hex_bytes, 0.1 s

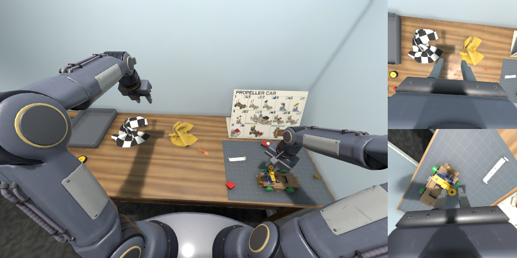R 359 606 309, 0 100 0, -65 0 76, 28. L -225 396 529, 2 91 41, 100 0 -5, 43. Base. Camera 727, 0 75 67, 100 0 0

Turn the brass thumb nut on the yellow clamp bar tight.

7FD7FA8027F3807571BFE8008008008008008009AE800800800
